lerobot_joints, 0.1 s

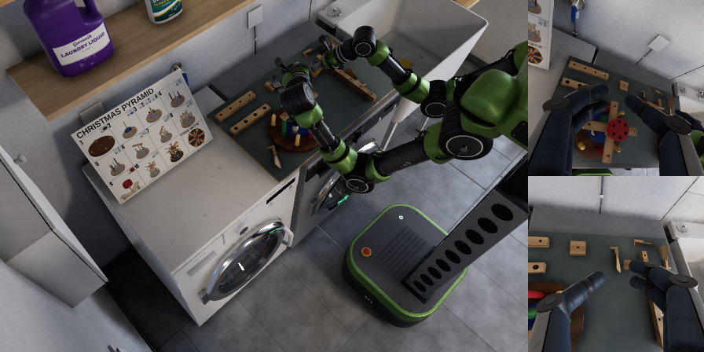R joints -32 30 99 4 -85 104, 671 65 1081, 68 -24 -69, -4 -95 30, 30, tips 0 -23 144, 12 24 146, -12 25 146. L joints 27 25 119 71 -95 101, 631 304 1192, 73 -20 -65, 7 -93 36, 21, tips 0 20 145, 12 -18 147, -12 -18 146. Torso joints 639. Base. Camera -33 1015 2198, 37 -36 -86, -68 -73 1
{"right_j1.pos": -32.0, "right_j2.pos": 29.9, "right_j3.pos": 98.7, "right_j4.pos": 4.3, "right_j5.pos": -84.8, "right_j6.pos": 103.5, "right_grip.pos": 24, "right_thumb_x.pos": 0.0, "right_thumb_y.pos": -22.8, "right_thumb_z.pos": 144.3, "right_index_x.pos": 11.5, "right_index_y.pos": 24.5, "right_index_z.pos": 145.8, "right_middle_x.pos": -11.5, "right_middle_y.pos": 24.6, "right_middle_z.pos": 145.8, "left_j1.pos": 26.8, "left_j2.pos": 25.2, "left_j3.pos": 119.1, "left_j4.pos": 71.2, "left_j5.pos": -95.4, "left_j6.pos": 101.2, "left_grip.pos": 17, "left_thumb_x.pos": 0.0, "left_thumb_y.pos": 20.0, "left_thumb_z.pos": 145.4, "left_index_x.pos": 11.5, "left_index_y.pos": -18.1, "left_index_z.pos": 146.6, "left_middle_x.pos": -11.5, "left_middle_y.pos": -18.3, "left_middle_z.pos": 146.5, "t1.pos": 638.6, "forward.pos": 0.0, "left.pos": 0.0, "turn_left.pos": 0.0}

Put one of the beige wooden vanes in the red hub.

{"right_j1.pos": -29.9, "right_j2.pos": 31.8, "right_j3.pos": 84.0, "right_j4.pos": 4.0, "right_j5.pos": -80.6, "right_j6.pos": 102.2, "right_grip.pos": 27, "right_thumb_x.pos": 0.0, "right_thumb_y.pos": -26.6, "right_thumb_z.pos": 145.2, "right_index_x.pos": 11.5, "right_index_y.pos": 25.5, "right_index_z.pos": 146.6, "right_middle_x.pos": -11.5, "right_middle_y.pos": 25.6, "right_middle_z.pos": 146.6, "left_j1.pos": 19.6, "left_j2.pos": 29.2, "left_j3.pos": 118.0, "left_j4.pos": 57.9, "left_j5.pos": -104.6, "left_j6.pos": 93.7, "left_grip.pos": 17, "left_thumb_x.pos": 0.0, "left_thumb_y.pos": 20.1, "left_thumb_z.pos": 145.4, "left_index_x.pos": 11.5, "left_index_y.pos": -19.0, "left_index_z.pos": 146.5, "left_middle_x.pos": -11.5, "left_middle_y.pos": -18.2, "left_middle_z.pos": 146.4, "t1.pos": 638.5, "forward.pos": 0.0, "left.pos": 0.0, "turn_left.pos": 0.0}
